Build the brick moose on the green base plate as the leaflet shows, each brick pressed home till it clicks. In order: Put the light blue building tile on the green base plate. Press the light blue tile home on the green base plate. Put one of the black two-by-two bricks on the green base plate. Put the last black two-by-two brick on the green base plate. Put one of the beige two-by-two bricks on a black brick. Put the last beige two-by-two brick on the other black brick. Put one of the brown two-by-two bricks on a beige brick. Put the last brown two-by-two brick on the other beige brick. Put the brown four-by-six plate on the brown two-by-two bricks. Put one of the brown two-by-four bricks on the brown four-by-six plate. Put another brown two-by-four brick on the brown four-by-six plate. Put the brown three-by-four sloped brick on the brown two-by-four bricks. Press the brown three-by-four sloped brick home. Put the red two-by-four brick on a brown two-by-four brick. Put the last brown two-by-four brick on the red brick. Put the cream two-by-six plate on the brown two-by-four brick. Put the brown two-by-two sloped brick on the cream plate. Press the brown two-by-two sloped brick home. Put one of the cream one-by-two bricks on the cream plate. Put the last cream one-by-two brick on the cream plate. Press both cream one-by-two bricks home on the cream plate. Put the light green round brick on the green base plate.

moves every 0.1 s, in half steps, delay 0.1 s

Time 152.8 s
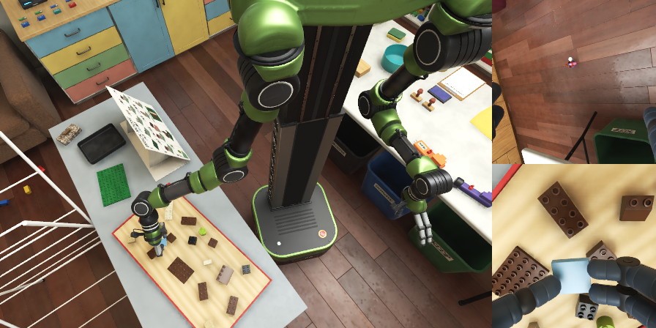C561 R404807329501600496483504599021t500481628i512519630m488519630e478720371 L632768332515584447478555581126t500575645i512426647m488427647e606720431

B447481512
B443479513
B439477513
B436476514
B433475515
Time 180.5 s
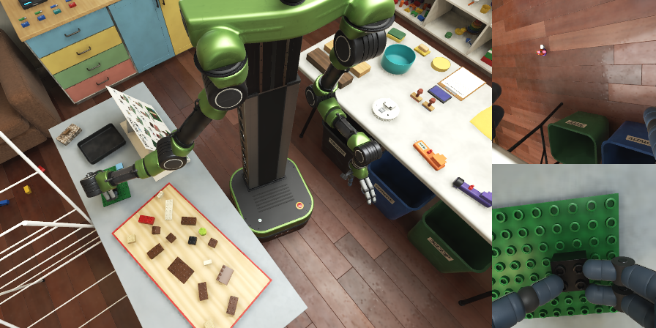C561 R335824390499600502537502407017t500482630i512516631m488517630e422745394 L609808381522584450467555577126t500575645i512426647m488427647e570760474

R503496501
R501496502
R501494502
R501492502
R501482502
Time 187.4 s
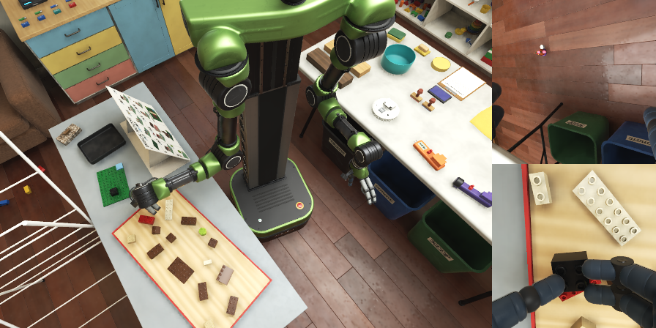C561 R382810368499600500581501441014t500484630i512515631m488515631e469764403 L610808381522584450467555577126t500575645i512426647m488427647e570760474

R370500592501542502500
R372502591503540501500
R372506591503540501500
R372510591501538502500
R375512589501538502500
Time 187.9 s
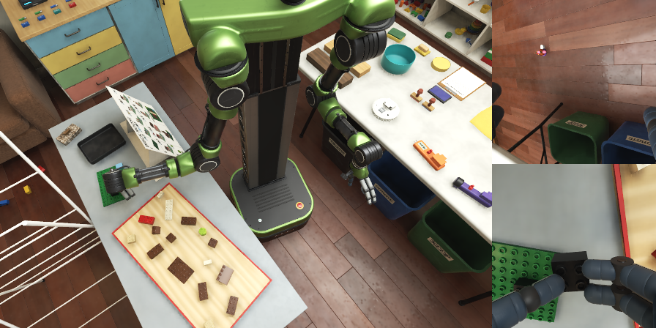C561 R358811385499600501562501422014t500484630i512515631m488515631e448759399 L610808381522584450467555577126t500575645i512426647m488427647e570760474

R385516581501532502500
R401520570501526502500
R428526552501516502500
R453528534
R475526518501504502500
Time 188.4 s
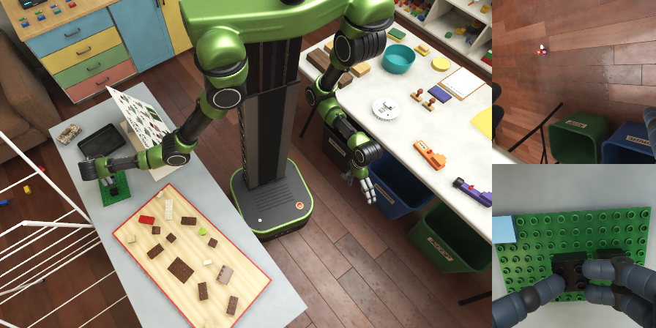C561 R332816403500600502541501409014t500484630i512515631m488515631e423747400 L610808381522584450467555577126t500575645i512426647m488427647e570760474

R490520510
R499514503
R501512502
R502508499
R502506499
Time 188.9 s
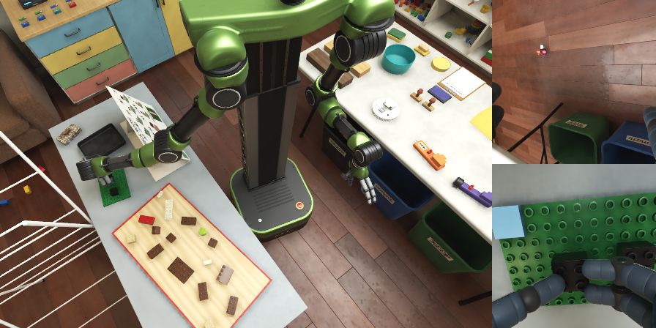C561 R328820406500600502539502408014t500484630i512515631m488515631e418743400 L610808381522584450467555577126t500575645i512426647m488427647e570760474

hold
R503500501
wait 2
R501498502
hold
R503500501
hold
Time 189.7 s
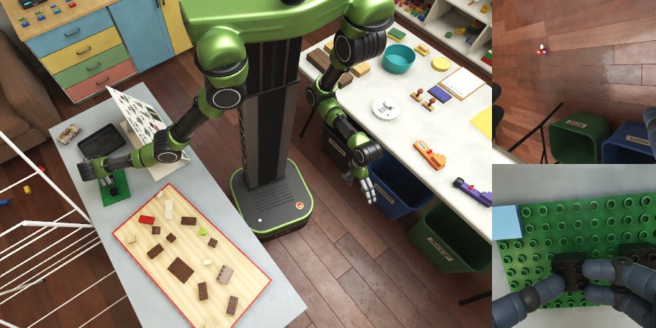C561 R328821406499600502539502408014t500484630i512515631m488515631e418743400 L610808381522584450467555577126t500575645i512426647m488427647e570760474

R504506500500502500500
R503508501
R503512501
R503512501
R503512501
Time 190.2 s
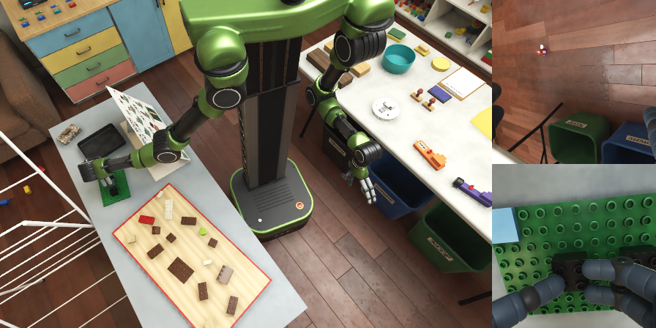C561 R329823406500600502539502408014t500484630i512515631m488515631e417742400 L610808381522584450467555577126t500575645i512426647m488427647e570760474

R503516501
R503520501
R503524501
hold
hold
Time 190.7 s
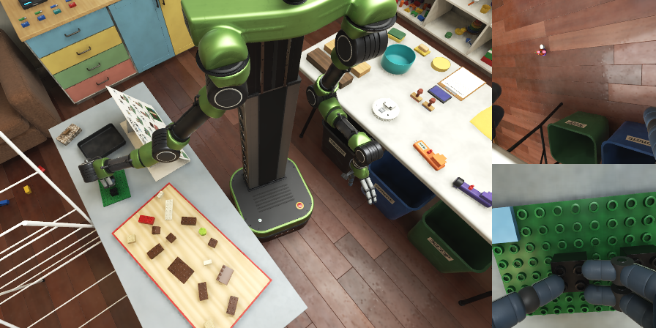C561 R328824405499600502539502408014t500483629i512515630m488515630e416741400 L610808381522584450467555577126t500575645i512426647m488427647e570760474

R503516501
hold
hold
R503506501t500512493i500491496m500491496
R503498501t500500499i500499500m500499500
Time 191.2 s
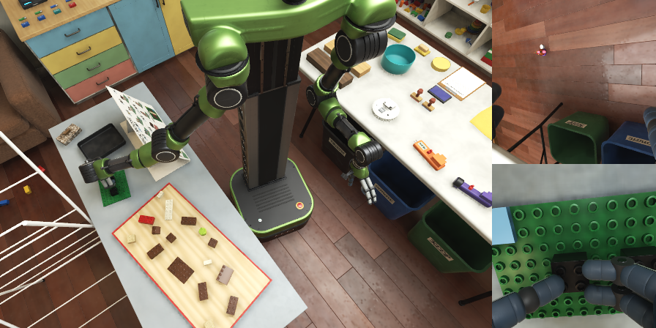C561 R328825405499600502538502408014t500484629i512515630m488515630e416741400 L610808381522584450467555577126t500575645i512426647m488427647e570760474

R503496501t500498500i500501500m500501500
Rt500497500i500503500m500503500
hold
hold
Ri500502500m500502500
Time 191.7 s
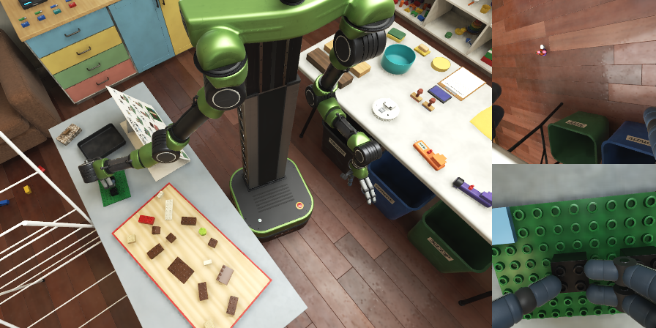C561 R329824405500600502538502408019t500481629i512517630m488517630e417742400 L610808381522584450467555577126t500575645i512426647m488427647e570760474

hold
R501498502
hold
R501494502
R501488502
R500478500
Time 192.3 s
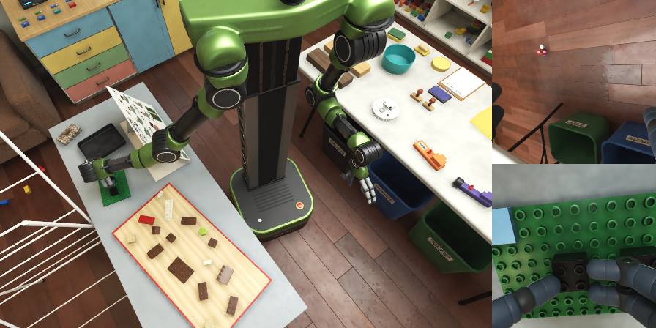C561 R329824406499600502539502408021t500480629i512519630m488519630e417742400 L610808381522584450467555577126t500575645i512426647m488427647e570760474

R504466495
R515448474
R530434446500502500500
R550436406500504500500
R566446377500506500500
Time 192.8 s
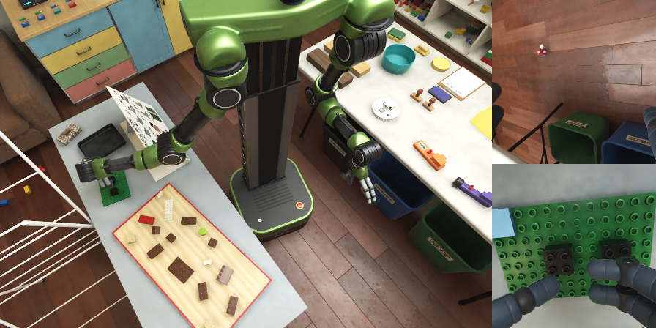C561 R331815400499600502538502408021t500480629i512519630m488519630e421745399 L610808381522584450467555577126t500575645i512426647m488427647e570760474

R576462358500508500500
R577474351500510500500
R578484348499510498500
R578492348499510498500
R580500347499510498500
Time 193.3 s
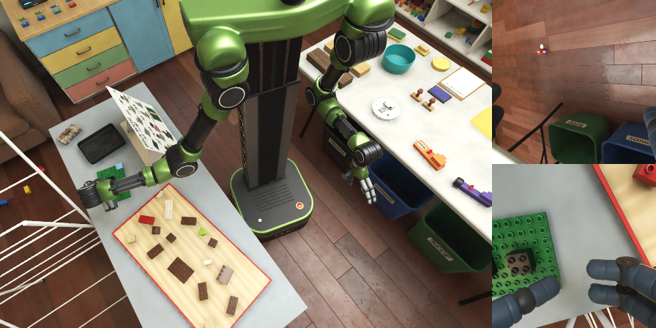C561 R346808370498600502532503405021t500480629i512519630m488519630e431750389 L610808381522584450467555577126t500575645i512426647m488427647e570760474

R579508350499510498500
R574516361499510498500
R564524378499508498500
R550532410
R533534439
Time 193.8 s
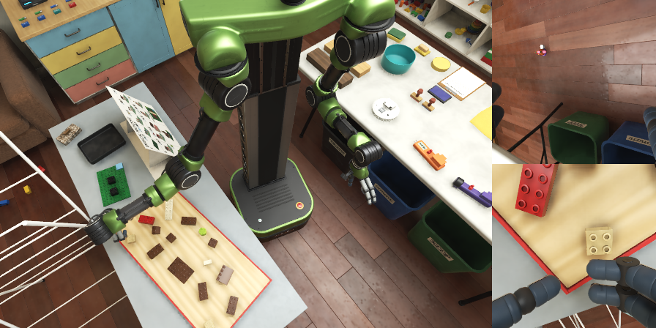C561 R361811340499600503526503403021t500480629i512519630m488519630e434747376 L610808381522584450467555577126t500575645i512426647m488427647e570760474

R518524470
hold
R502502499
hold
hold
hold
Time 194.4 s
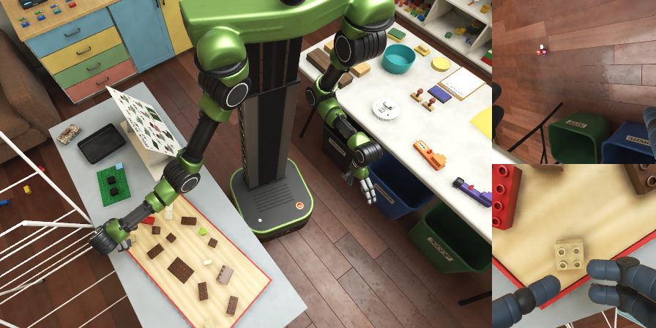C561 R364815334500600502525502403021t500480629i512519630m488519630e434745371 L610808381522584450467555577126t500575645i512426647m488427647e570760474

R504518507498502501500
R506534511
R507544510500502500500
R504536507
R502526504
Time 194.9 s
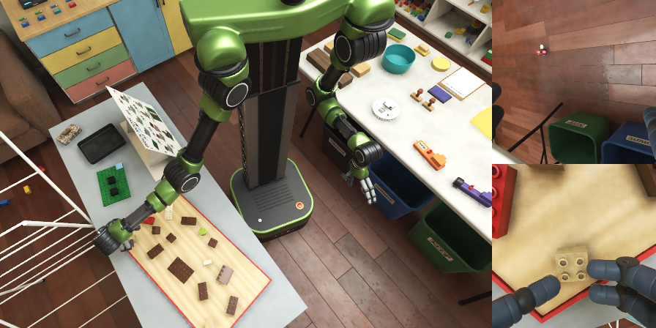C561 R365820335499600502524502403021t500480629i512519630m488519630e434745372 L610808381522584450467555577126t500575645i512426647m488427647e570760474

R501516502
R501508502
hold
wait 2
Rt500503500i500496500m500496500
Rt500504500i500495500m500495500
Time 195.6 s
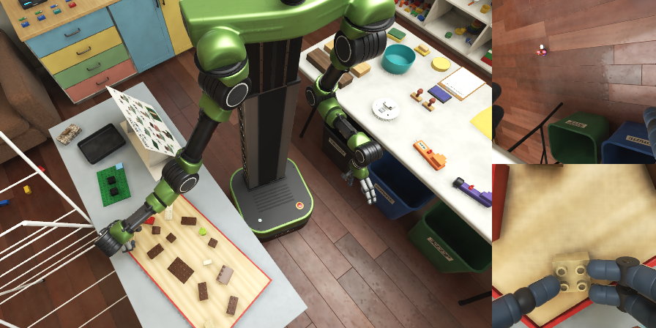C561 R365824335500600502524502403021t500480629i512519630m488519630e433744371 L610808381522584450467555577126t500575645i512426647m488427647e570760474

hold
Rt500504500i500495500m500495500
Rt500500501i500499500m500499500
Rt500508495i500494497m500494497
Rt500515489i500489493m500489493
Rt500521484i500485490m500485490
hold
Ri500484491m500484491
hold
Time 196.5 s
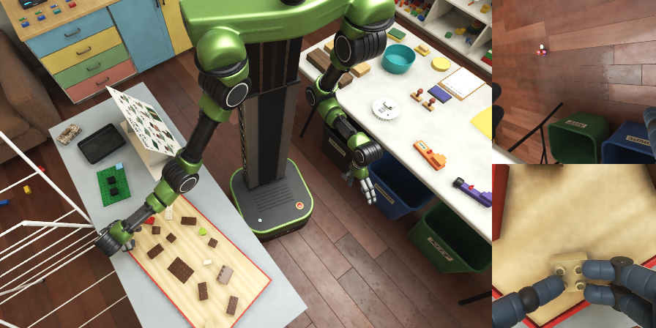C561 R365824335500600502524502403014t500483629i512515631m488515631e433744371 L610808381522584450467555577126t500575645i512426647m488427647e570760474

hold
R501486502
R499470507
R490446524
R477428551500498500500
R455424585500494500500
R437434617500490500500
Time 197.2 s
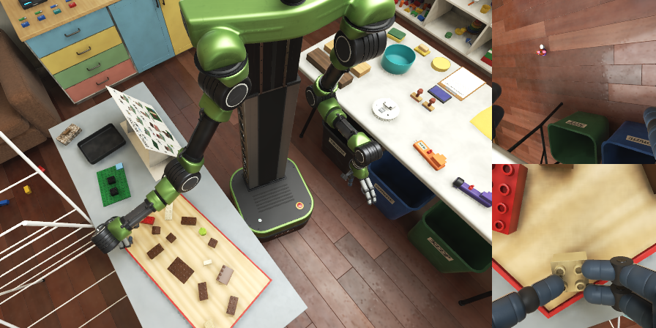C561 R363817338499600502525502403014t500483629i512515631m488515631e434746374 L610808381522584450467555577126t500575645i512426647m488427647e570760474

R426452639500488500500
R423468649500486500500
R420482651500486500500
R420494651501486502500
R426508641501488502500
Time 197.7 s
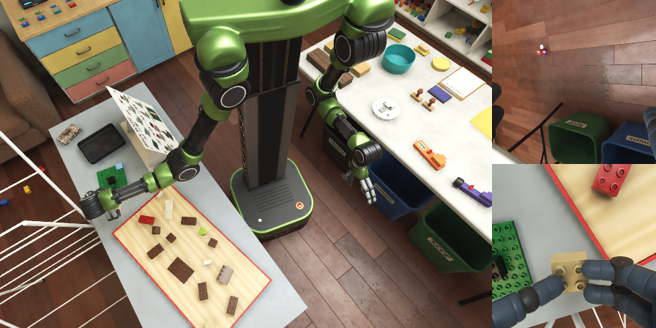C561 R348807366500600501533501406014t500483629i512515631m488515631e432750386 L610808381522584450467555577126t500575645i512426647m488427647e570760474

R437520624501490502500
R453532591501492502500
R468538560
R484534529
R495526512
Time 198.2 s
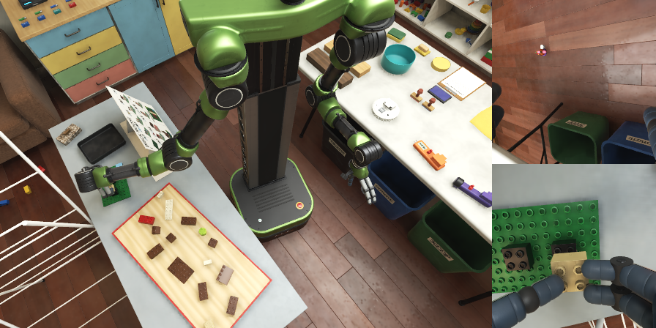C561 R336811389500600501539501408014t500483629i512515631m488515631e426748395 L610808381522584450467555577126t500575645i512426647m488427647e570760474

R501516502
R503510501
R503508501
R501506502
hold
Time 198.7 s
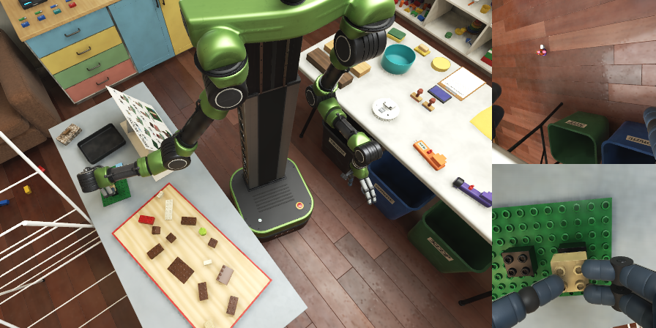C561 R335816391499600502540502408014t500483629i512515631m488515631e425747395 L610808381522584450467555577126t500575645i512426647m488427647e570760474

R500500500
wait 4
R503498501
hold
R504498500
hold
hold
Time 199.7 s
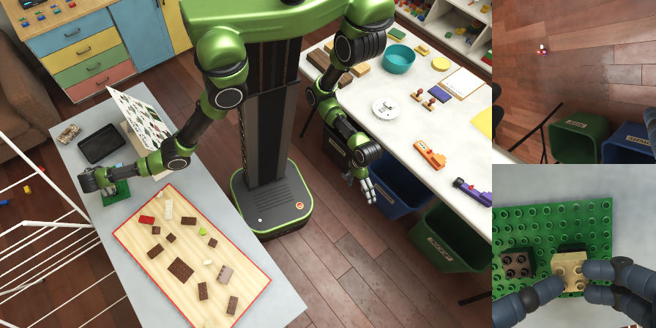C561 R335817391499600502540502408014t500483629i512515631m488515631e425747395 L610808381522584450467555577126t500575645i512426647m488427647e570760474

hold
hold
R500500500500502500500
R500506500
R500510500
R503512501
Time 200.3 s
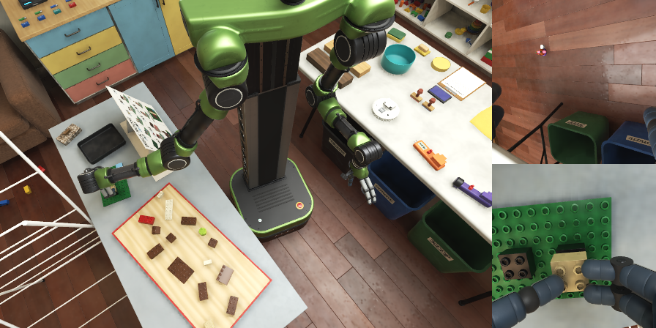C561 R335817391499600502539502408014t500483629i512515631m488515631e425747395 L610808381522584450467555577126t500575645i512426647m488427647e570760474

R503512501
R503512501
R503514501
R503518501
R503520501
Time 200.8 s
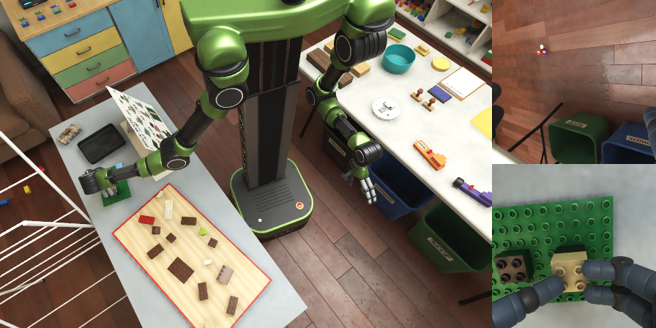C561 R335819391499600502539502408014t500483629i512515631m488515631e424747395 L610808381522584450467555577126t500575645i512426647m488427647e570760474

R503520501
hold
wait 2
R503506501t500511493i500491496m500491496
R503498501t500500501i500499500m500499500
Rt500498500i500501500m500501500
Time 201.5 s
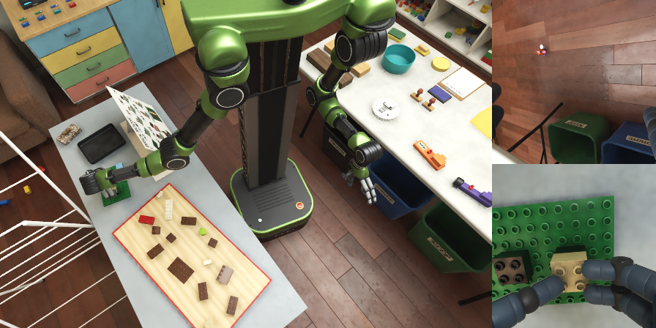C561 R335820391498600502539502408014t500483629i512515630m488515630e424746395 L610808381522584450467555577126t500575645i512426647m488427647e570760474

Rt500497500i500503500m500503500
R503496501
Ri500503500m500503500
Ri500503500m500503500
R501498502i500502500m500502500
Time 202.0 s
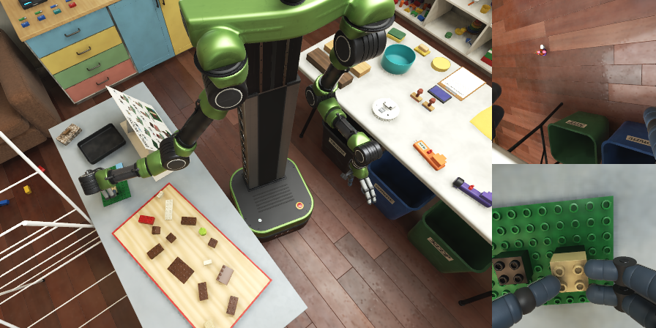C561 R335819391499600502539502408020t500480629i512517630m488517630e424747395 L610808381522584450467555577126t500575645i512426647m488427647e570760474

R501498502
R501494502
R501484502
R501472502
R513462486500498500500
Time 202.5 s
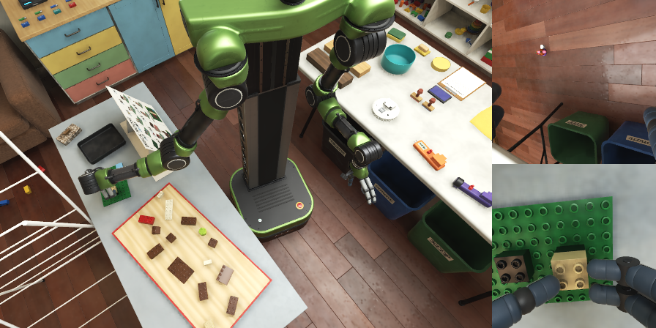C561 R335818391499600502539502408022t500480629i512519630m488519631e425747395 L610808381522584450467555577126t500575645i512426647m488427647e570760474

R538456460500494500500
R565458427500484500500
R591464402500474500500
R606472385500464500500
R614480378499458498500
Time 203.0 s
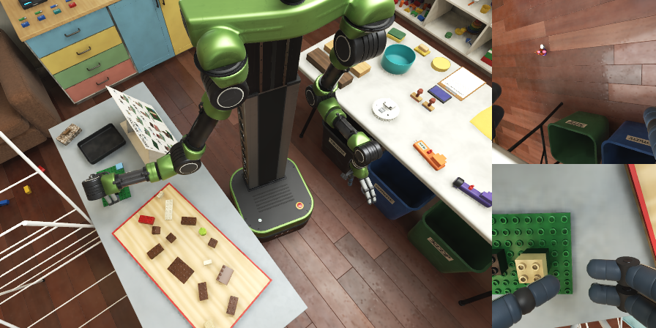C561 R346810378498600502548502412022t500480629i512519630m488519631e434752393 L610808381522584450467555577126t500575645i512426647m488427647e570760474

R615486376499454498500
R613488377499452498500
R613492377500452500500
R613492377500452500500
R613494377499452498500
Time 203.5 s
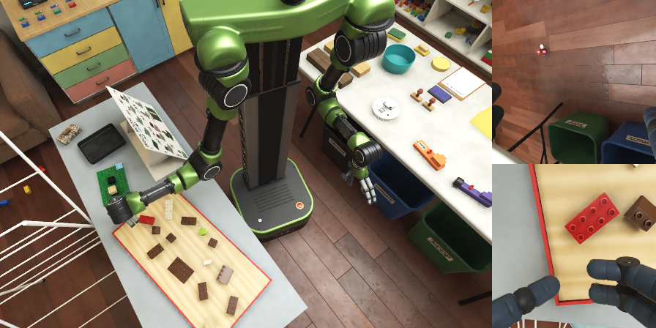C561 R369807352498600502574503433022t500480629i512519630m488519631e451759390 L610808381522584450467555577126t500575645i512426647m488427647e570760474

R612494375499450498500
R613496377499450498500
R612496375499450498500
R613498377499450498500
R613500377497450499500
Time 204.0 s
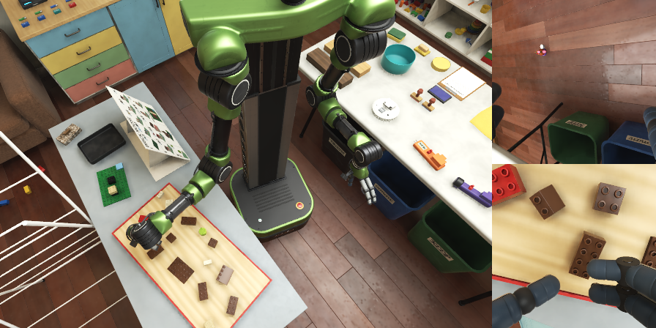C561 R393806325498600502593503464022t500480629i512519630m488519631e461761387 L610808381522584450467555577126t500575645i512426647m488427647e570760474

R613500377497450499500
R613502377497450499500
R612502375499450498500
R613504377499450498500
R612504375499452498500
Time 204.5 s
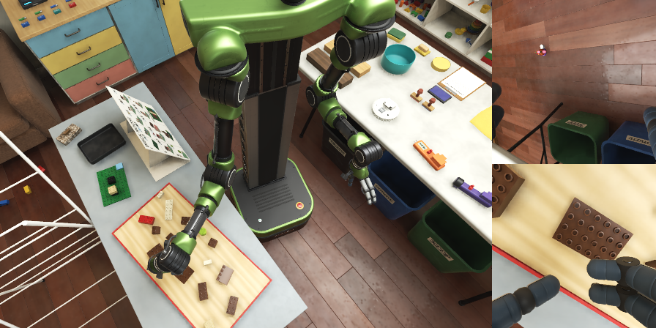C561 R417807298497600501600503500022t500480629i512519630m488519631e466759379 L610808381522584450467555577126t500575645i512426647m488427647e570760474

R613506377497452499500
R612508377497454499500
R612512377497454499500
R607514382499458498500
R599518391499464498500
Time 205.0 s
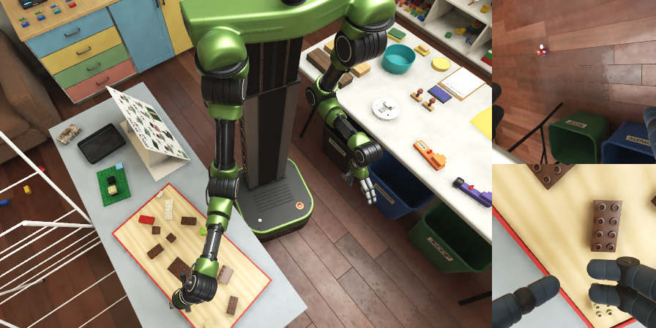C561 R441809271497600500594502534022t500480629i512519630m488519631e471753365 L610808381522584450467555577126t500575645i512426647m488427647e570760474

R582522411497474499500
R559526437
R537522462497494499500
R517512482
hold
